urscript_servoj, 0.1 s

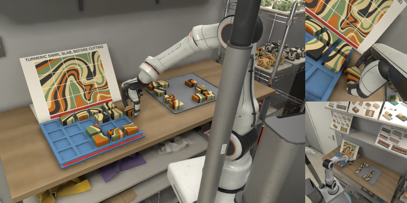R joints -27 4 126 -28 18 27, 541 241 27, -1 0 -100, 96 29 -1, 43, tips 22 22 177, 21 111 178, 9 61 98, -14 57 87, -30 57 79. Torso joints 461. Base. Camera -507 507 724, 80 -29 -52, -32 -95 4
servoj([-0.4681, 0.0664, 2.1961, -0.4884, 0.3092, 0.4628])
rq_move(175)
set_thumb([0.022, 0.022, 0.177])
set_index([0.021, 0.111, 0.178])
set_middle([0.009, 0.061, 0.098])
set_ring([-0.014, 0.057, 0.087])
set_little([-0.030, 0.057, 0.079])
set_torso([0.461])
set_base([0.000, 0.000, 0.0000])

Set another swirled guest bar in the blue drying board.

servoj([-0.4697, 0.0366, 2.1780, -0.4306, 0.3597, 0.3711])
rq_move(203)
set_thumb([0.022, 0.027, 0.177])
set_index([0.022, 0.105, 0.178])
set_middle([0.009, 0.062, 0.095])
set_ring([-0.014, 0.058, 0.085])
set_little([-0.030, 0.058, 0.076])
